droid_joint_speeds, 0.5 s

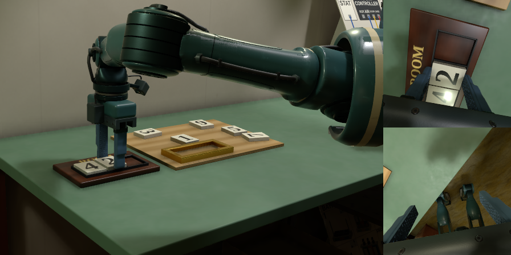R joints 132 10 -100 77 -50 97 -114, 416 4 280, 0 0 -100, 0 -100 0, 110. L joints 56 112 -69 94 101 -79 -67, 249 626 32, -1 0 -100, -77 -63 0, 55. Torso joints 259. Base. Camera -773 468 385, 96 0 -27, 1 -100 5

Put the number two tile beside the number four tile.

[0.00, 0.00, 0.00, 0.00, 0.00, 0.00, 0.00, 0.00, 0.00, 0.00, -0.01, 0.00, 0.00, 0.01, 0.02, 0.40, 0.000, 0.000, 0.000, 0.000]
